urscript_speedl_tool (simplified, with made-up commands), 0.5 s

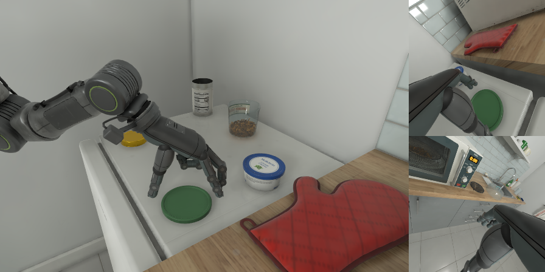R -76 149 -464, 0 100 0, 98 0 -22, 114, tips 18 -13 147, 25 124 148, 5 125 149, -15 125 145, -33 123 122. L -41 350 419, 0 100 0, -100 0 -8, 114, tips 18 13 147, 28 -124 148, 8 -124 149, -12 -47 79, -26 -47 71. Camera 391, 0 47 88, 100 1 0

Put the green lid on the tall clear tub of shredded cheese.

right: speedl(in_tool([0.000, 0.000, 0.000, 0.00, 0.00, 0.00]), a=5)
right: rq_move(0)
right: set_thumb([0.000, 0.000, 0.000])
right: set_index([0.000, 0.000, 0.000])
right: set_middle([0.000, 0.000, 0.000])
right: set_ring([0.000, 0.000, 0.000])
right: set_little([0.000, 0.000, 0.000])
left: speedl(in_tool([0.000, 0.000, 0.042, 0.01, 0.00, 0.00]), a=5)
left: rq_move(0)
left: set_thumb([0.000, 0.000, 0.000])
left: set_index([0.000, 0.000, 0.000])
left: set_middle([0.000, 0.000, 0.000])
left: set_ring([0.000, 0.000, 0.000])
left: set_little([0.000, 0.000, 0.000])
